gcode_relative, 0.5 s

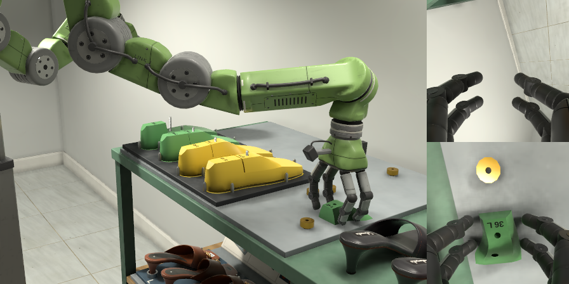R 363 -582 31, -5 3 -100, 36 93 1, 61, tips 18 -38 146, 18 38 146, -18 38 147, -18 -38 146. L 595 269 203, 53 8 -85, -71 58 -39, 39, tips 18 28 146, 18 -27 147, -18 -28 147, -18 28 146. Base. Camera -544 -1055 474, 72 63 -29, 66 -75 0

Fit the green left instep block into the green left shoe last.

T1 G91 G1 X-0.2 Y-0.4 Z-1.3 A0.0 B0.0 C0.0 S48.6
T1 M100 (thumb) 0.0 8.1 0.2
T1 M100 (index) 0.0 -8.3 0.0
T1 M100 (middle) 0.0 -7.8 0.0
T1 M100 (ring) 0.0 8.3 0.0
T2 G91 G1 X0.0 Y0.0 Z0.0 A0.0 B0.0 C0.0 S39.8
